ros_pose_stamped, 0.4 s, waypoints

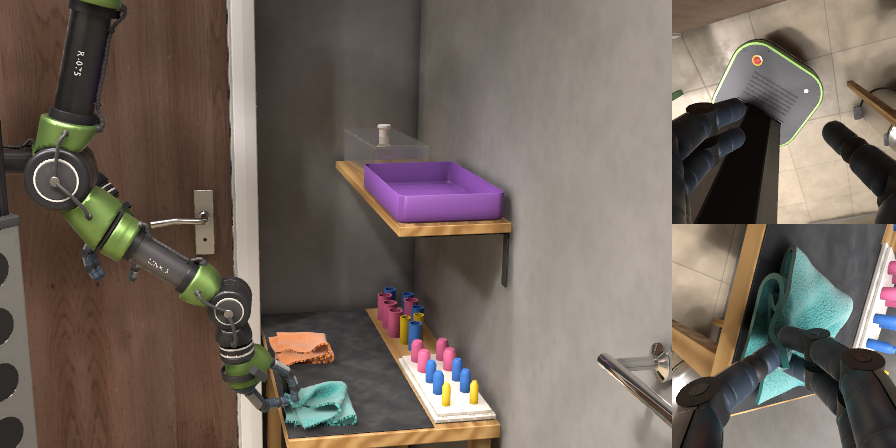R 299 -360 790, 71 -17 -68, 66 -16 73, 0, tips 0 -7 146, 12 5 147, -12 5 148. L 258 61 955, 0 0 -100, 45 -89 0, 56, tips 0 37 145, 12 -36 147, -12 -36 146. Base. Camera -812 -1319 1480, 77 59 -24, 61 -79 0
right_pose: {position: {x: 0.2988, y: -0.3598, z: 0.7900}, orientation: {x: 0.720, y: 0.568, z: 0.245, w: 0.314}}
right_gripper: {position: 0.0000}
right_thumb: {thumb_x: 0.0000, thumb_y: -0.0070, thumb_z: 0.1459}
right_index: {index_x: 0.0115, index_y: 0.0049, index_z: 0.1472}
right_middle: {middle_x: -0.0115, middle_y: 0.0045, middle_z: 0.1476}
left_pose: {position: {x: 0.2576, y: 0.0606, z: 0.9548}, orientation: {x: 0.973, y: 0.232, z: 0.002, w: 0.000}}
left_gripper: {position: 0.0556}
left_thumb: {thumb_x: 0.0000, thumb_y: 0.0368, thumb_z: 0.1453}
left_index: {index_x: 0.0115, index_y: -0.0359, index_z: 0.1467}
left_middle: {middle_x: -0.0115, middle_y: -0.0359, middle_z: 0.1464}
base: {forward: 0.0000, left: 0.0000, turn_left: 0.000}

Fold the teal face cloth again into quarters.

right_pose: {position: {x: 0.2992, y: -0.3611, z: 0.7894}, orientation: {x: 0.717, y: 0.573, z: 0.247, w: 0.312}}
right_gripper: {position: 0.0001}
right_thumb: {thumb_x: 0.0000, thumb_y: 0.0098, thumb_z: 0.1375}
right_index: {index_x: 0.0115, index_y: -0.0082, index_z: 0.1411}
right_middle: {middle_x: -0.0115, middle_y: -0.0095, middle_z: 0.1409}
left_index: {index_x: 0.0115, index_y: -0.0364, index_z: 0.1468}
left_middle: {middle_x: -0.0115, middle_y: -0.0362, middle_z: 0.1464}
